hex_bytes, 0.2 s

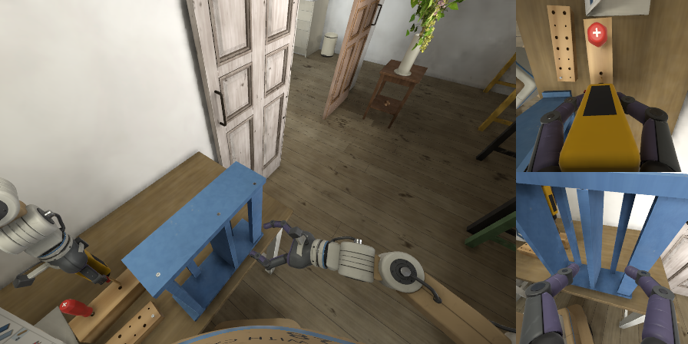R 11 545 238, -82 43 38, 42 0 91, 69, tips 0 -43 146, 0 43 146. L -428 588 172, -2 100 -1, -80 0 60, 34, tips 0 25 145, 0 -26 146. Base. Camera 803, 0 75 66, 100 0 0

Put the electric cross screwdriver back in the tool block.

80080080080080080073E8008008008008008008247F9820800800800D7E800800800800800800800800800
